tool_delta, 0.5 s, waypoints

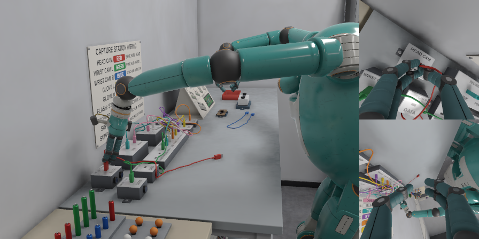R 206 271 1669, -7 67 -74, 92 -24 -30, 23, tips 0 -21 145, 12 19 147, -12 19 147. L -237 389 1120, -33 94 9, -24 -18 96, 0, tips 0 6 145, 12 -6 146, -12 1 145. Base. Camera 1275, -1 24 97, 100 3 0

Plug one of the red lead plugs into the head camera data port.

R499498500500500500499t500501499i500500500m500500500 L499499500501498500516t500512501i500489500m500483502 B500500500
